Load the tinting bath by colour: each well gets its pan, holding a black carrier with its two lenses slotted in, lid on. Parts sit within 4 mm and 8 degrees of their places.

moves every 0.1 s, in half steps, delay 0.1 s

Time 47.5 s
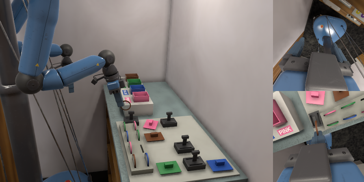C523 R482625502527596501504499400003e401579456 L401639580500600500543500410094e328564551

R519550511
R518542504
R513528500500500500500
R507514499
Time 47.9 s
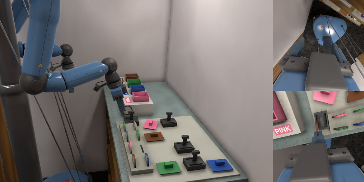C523 R484635506526597503512500401003e404580458 L401639580500600500543500410094e328564551

hold
hold
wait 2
R502500501
R504504502
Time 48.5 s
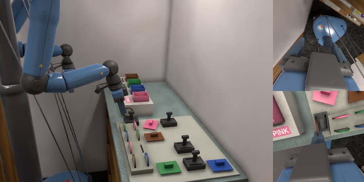C523 R485637506526597503513500401003e404580459 L401639580500600500543500410094e328564551

R504508502
R504510500
R504510500
R503510499
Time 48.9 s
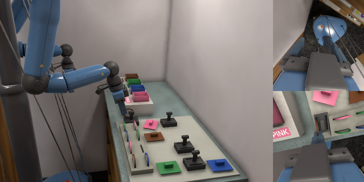C523 R486638506526597503513500401003e405580459 L401639580500600500543500410094e328564551

R503510499
R504510500
R504510500
R504510500
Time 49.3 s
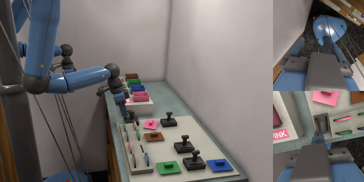C523 R487641506526597503513500401003e405581460 L401639580500600500543500410094e328564551

R504510502
R504510502
hold
R503500499
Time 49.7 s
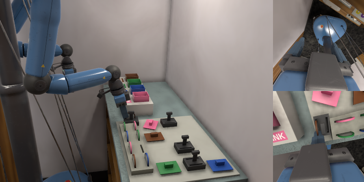C523 R488643506526597503513500401003e406581461 L401639580500600500543500410094e328564551

hold
R500500500
R500500500500500500510
hold
hold
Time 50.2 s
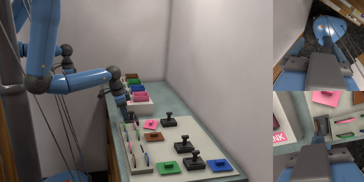C523 R488643506526597503513500401003e406581461 L401639580500600500543500410094e328564551

hold
R499498502
R493484501
R486464498
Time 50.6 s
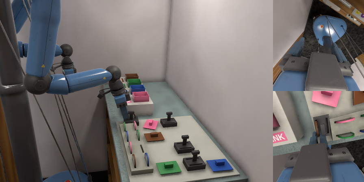C523 R488643506526597503513500401013e406581461 L401639580500600500543500410094e328564551

R478448496
R474440494500500500507
R488456483499508502500
R509482467500520504500
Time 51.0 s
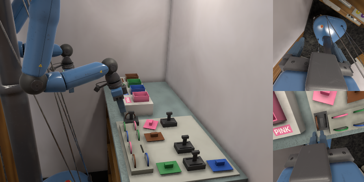C523 R484632505526596503513500401013e403579458 L401639580500600500543500410094e328564551

R530498437501540507500
R544504403499558511500
R546506385501568512500
R541506376503574512500
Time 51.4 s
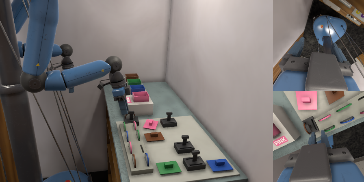C523 R489631492521598497484501401020e402580465 L401639580500600500543500410094e328564551

R535506370506576512500
R527506369506576512500
R518506369506576510500
R512506368507576508500
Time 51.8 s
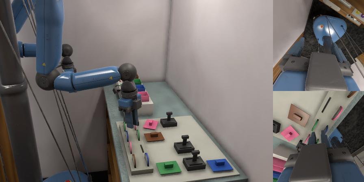C523 R497632464509599494434501425020e413583477 L401639580500600500543500410094e328564551

R504506376508570506500
R496506387508562506500
R494504420506546505500
R495502454504526502500
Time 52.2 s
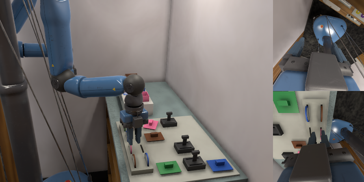C523 R498633437501600499405500469020e427585475 L401639580500600500543500410094e328564551

R498506481500512500500
R501508494
R500508500
hold
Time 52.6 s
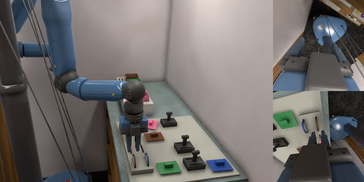C523 R497635431500600500402500481020e430585473 L401639580500600500543500410094e328564551

hold
hold
R500510500
R499522502500498500500
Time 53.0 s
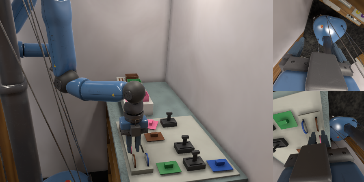C523 R497635431500600500402500481020e430585474 L401639580500600500543500410094e328564551

R499528502
R502526501
R500518500
R500510500500500500480
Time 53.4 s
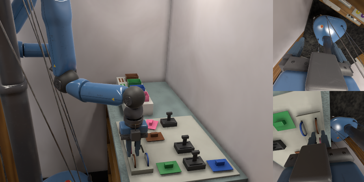C523 R497641431500600500402500480020e430585474 L401639580500600500543500410094e328564551

R500504500
hold
R500500500
hold
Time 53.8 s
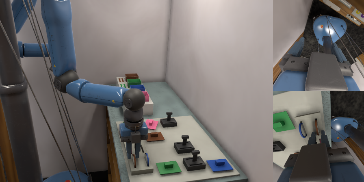C523 R497642431500600500402500480020e430585474 L401639580500600500543500410094e328564551

hold
R500496500
R500478500
R500458500
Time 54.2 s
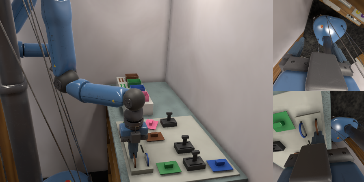C523 R497642431500600500402500480003e430585474 L401639580500600500543500410094e328564551

R500440500
R501436503500498500500
R502456519498488499500
R503484539496476500500
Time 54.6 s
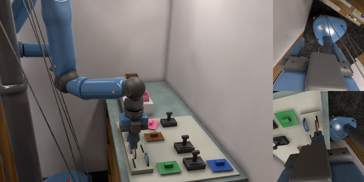C523 R497630431500600500402500480003e430585473 L401639580500600500543500410094e328564551

R503496572492456498500
R502498603491436496500
R496498620490424493500
R488498623491422491500
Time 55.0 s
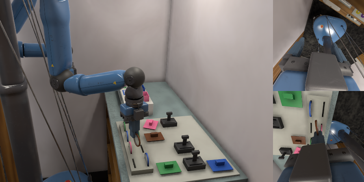C523 R498628447503600495414500449003e423584477 L401639580500600500544500410094e328564551

R477500622493420488500
R469500620495420487500
R461504619497420488500
R458510615499422488500
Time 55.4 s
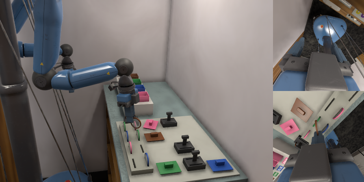C523 R494628474515599492458499409003e406582474 L401639580500600500543500410094e328564551

R464526598501432489500
R477540577502448490500
R491540547503470495500
R501528521501488498500
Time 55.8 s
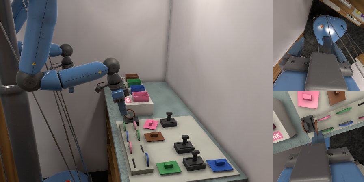C523 R486633495525597501507499400003e398579462 L401639580500600500543500410094e328564551

R504514506
hold
hold
hold
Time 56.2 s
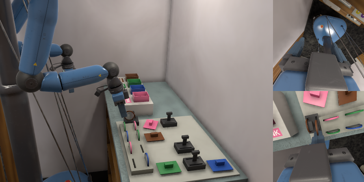C523 R486637497526597503512500401003e399579461 L401639580500600500543500410094e328564551

R502502501500498500500
R504506500
R504508500502498501500
R504508500
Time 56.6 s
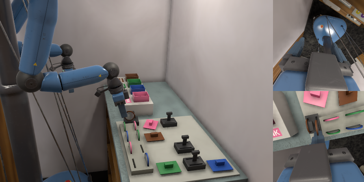C523 R487637497526597503513500401003e399579461 L401639580500600500543500410094e328564551

R504510500
R504510500
R503510499
R502510501
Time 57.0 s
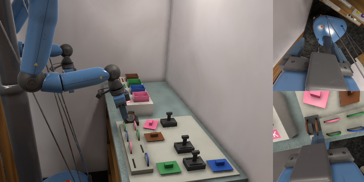C523 R488639497525597504513501401003e400579462 L401639580500600500543500410094e328564551

R504510502
R506508501
R504510500
R504510500
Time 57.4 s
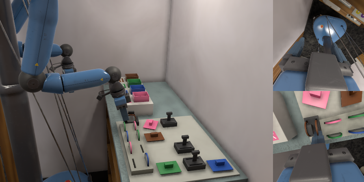C523 R489642498525597504513501401003e401580463 L401639580500600500543500410094e328564551

R504506502
R502502501
hold
hold
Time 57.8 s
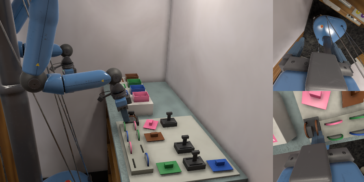C523 R489643498525597504513500401003e402580463 L401639580500600500543500410094e328564551

R500500500500500500510
hold
hold
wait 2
R494486499
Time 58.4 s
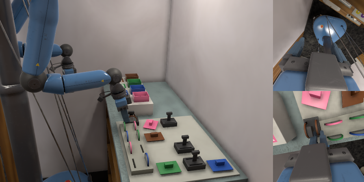C523 R489643498525597504513500401013e402580463 L401639580500600500543500410094e328564551

R486468498
R485452499501500498500
R489444504500500496513
R506454510501500494500
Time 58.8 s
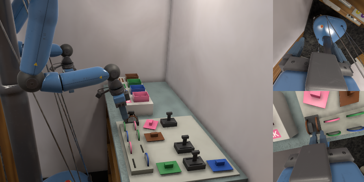C523 R487637498526596504513501401013e399579462 L401639580500600500543500410094e328564551

R529476518500500491500
R539486521500500491500
R534486521501500494500
R523492513501500494500
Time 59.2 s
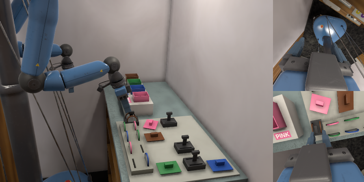C523 R492630501532595504514500401026e402580462 L401639580500600500543500410094e328564551

R509502504
R502506501
hold
hold
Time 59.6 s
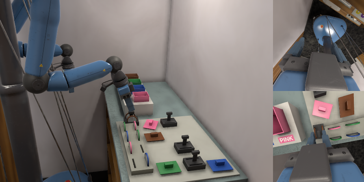C523 R495630503534594505514500401026e404581462 L401639580500600500543500410094e328564551

hold
R500510500
R500518500501502503500
R498520499
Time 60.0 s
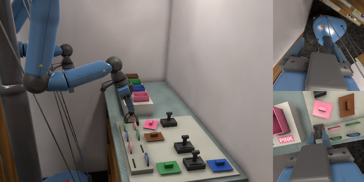C523 R495631503534594505514500401026e404581462 L401639580500600500543500410094e328564551

R500520500500500500500
R500516500
R500508500500500500474
R500504500
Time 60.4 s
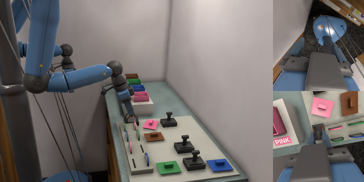C523 R495635503533594505513500401026e404581462 L401639580500600500543500410094e328564551

hold
hold
hold
hold
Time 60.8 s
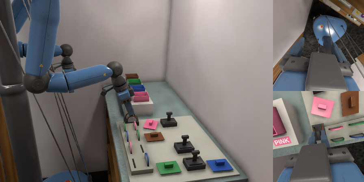C523 R495635503533594505513500401012e404581462 L401639580500600500543500410094e328564551

R500496500
R500478500
R500454504
R499428520
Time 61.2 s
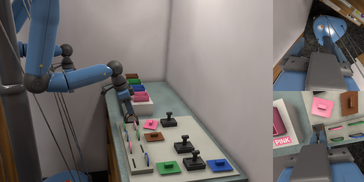C523 R495634503533594505513500401011e405581463 L401639580500600500543500410094e328564551

R499410539
R501406573500498500500
R501410605
R499430623500498500500
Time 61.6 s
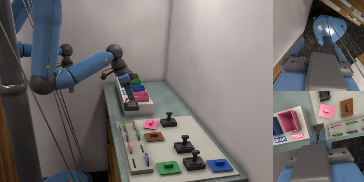C523 R494615511534594505513500401011e413583464 L401639580500600500543500410094e328564551

R498454630
R500480631500498500500
R498496630
R496504629502498501500
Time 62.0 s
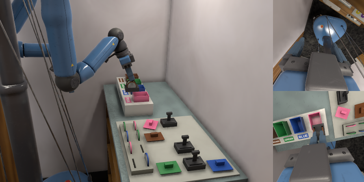C523 R495605539534594504514499401011e431584479 L401639580500600500543500410094e328564551

R498504630
R499504628502498501500
R499506628
R499506628501498498500
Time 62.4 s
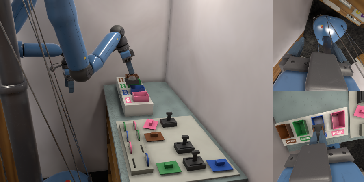C523 R494606567534594505515499401011e440581499 L401639580500600500543500410094e328564551

R498504630501496498500
R498504630
R498504625502498501500
R499504606
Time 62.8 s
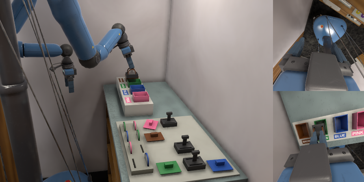C523 R494607595534594505516499401011e445571520 L401639580500600500543500410094e328564551

R499504581
R499508548
R500510518502498501500
R501508503
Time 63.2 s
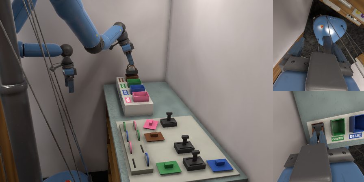C523 R493608614534594505517499401011e448559535 L401639580500600500543500410094e328564551

hold
hold
hold
R500504500
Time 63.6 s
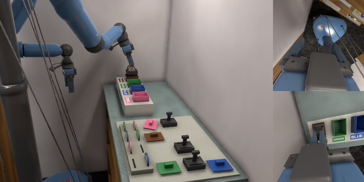C523 R493609614534594506518500402011e448559535 L401639580500600500543500410094e328564551

R500510500
R499518497
R499526497
R501542498
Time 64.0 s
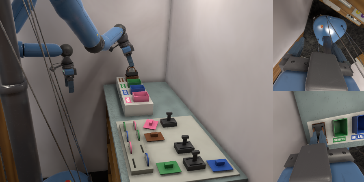C523 R493611614534594506518500402011e448559535 L401639580500600500543500410094e328564551

R500552500
R500556500
R499556502
R500546500
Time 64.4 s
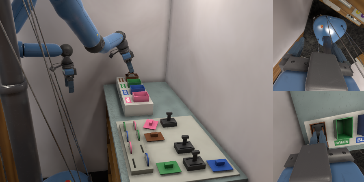C523 R493622614534594506518500402011e448559535 L401639580500600500543500410094e328564551

R498532499
R498520499
R500512500501500498510
R500504500500500500509
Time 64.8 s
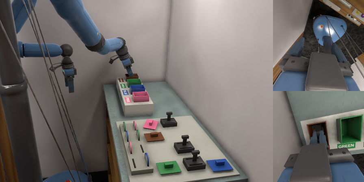C523 R493630614534594506518500402011e449557537 L401639580500600500543500410094e328564551

hold
R500500500500500500500
R500496500
R500478500
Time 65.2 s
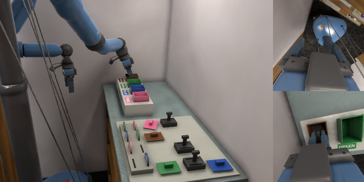C523 R493631614534594506518500402020e449557537 L401639580500600500543500410094e328564551

R500462500
R499460497
R500466496500500500510
R504480482
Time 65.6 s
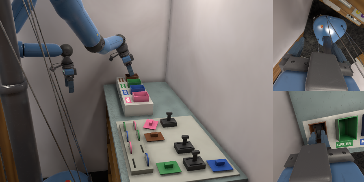C523 R493624614534594506518500402020e448559535 L401639580500600500543500410094e328564551

R508494460
R516500424
R521500395
R523500376
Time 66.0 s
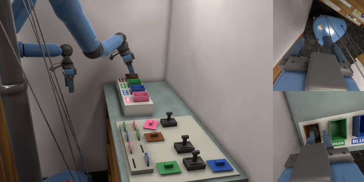C523 R495622605534594506518500402030e447566526 L401639580500600500543500410094e328564551

R526500371
R527500369
R526500371
R526500371498498499500
